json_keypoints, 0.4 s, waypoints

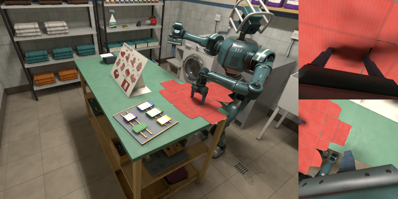R 426 -296 220, 25 15 -96, 57 -82 2, 0. L 465 83 15, 0 0 -100, 1 100 0, 90. Base. Camera 1299 750 697, -44 -69 -57, -85 52 4
{"right": {"points": [396.4, -313.8, 335.4, 420.2, -287.8, 220.2, 431.5, -304.3, 220.6]}, "left": {"points": [464.7, 82.9, 135.0, 464.9, 137.8, 15.0, 464.1, 28.0, 15.0]}, "base": [0.0, 0.0, 0.000]}

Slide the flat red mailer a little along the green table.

{"right": {"points": [396.6, -313.7, 335.2, 420.4, -287.7, 220.0, 431.7, -304.2, 220.4]}, "left": {"points": [464.9, 32.6, 125.0, 464.8, 87.4, 5.0, 464.1, -22.6, 5.1]}, "base": [0.0, 0.3, 0.001]}
